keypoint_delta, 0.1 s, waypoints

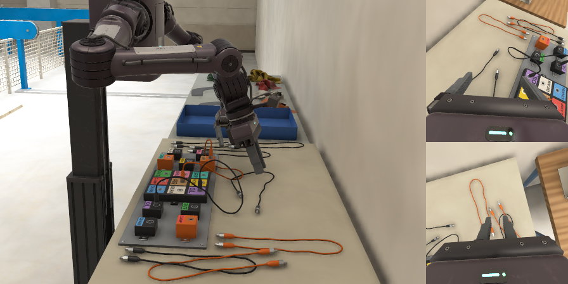R 122 419 1119, 36 93 -8, -23 0 -97, 25. L 96 511 1589, 19 71 -68, -94 -6 -32, 110. Base. Camera 670, 1 31 95, 100 -2 0

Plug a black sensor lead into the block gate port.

R500500500 L498501494497500502501493493 B500500500
